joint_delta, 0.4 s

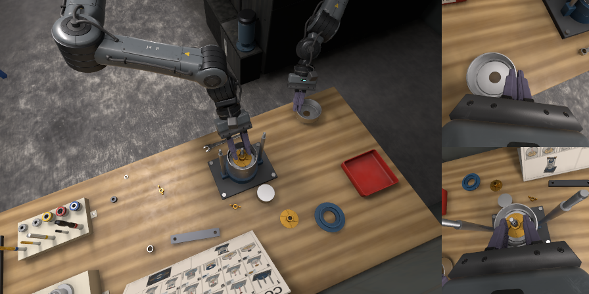R joints 89 20 -105 92 -60 -39 -23, 618 -63 153, 64 0 -77, 0 -100 0, 33. L joints 70 64 -111 114 -13 -27 -94, 487 226 42, 55 -32 -77, -50 -87 0, 5. Torso joints 455. Base. Camera 884 -183 821, -42 9 -90, 36 93 -7

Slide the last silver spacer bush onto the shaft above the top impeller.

R525551508613436483574500 L548487537538404481569495 T502 B500500500
